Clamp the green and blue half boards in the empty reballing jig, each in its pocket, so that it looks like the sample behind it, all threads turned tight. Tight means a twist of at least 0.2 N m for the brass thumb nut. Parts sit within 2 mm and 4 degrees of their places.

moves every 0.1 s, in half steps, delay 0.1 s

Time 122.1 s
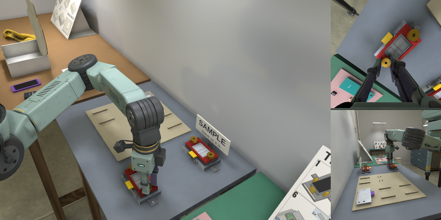C537 R491654372500600500536500593022e439607445

R500500500500526500500
R500500500500462500500
R500500500500410500500
R500500500500386500500
R500500500500382500500
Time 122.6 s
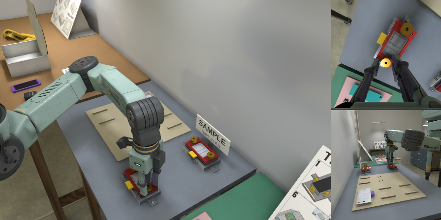C537 R491654372500600500537500593032e439607445

R499500502500384500500
R500500500500380500500
R500500500500380500500
R500500500500380500500
R500498500500382500500
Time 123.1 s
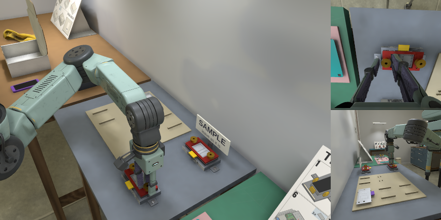C537 R491654372500600501435499576032e437598444

R500498500500382500500
R500500500500382500500
R500500500498384499500e493490499
R499500502498382499500
R499500502500384500500e499506502
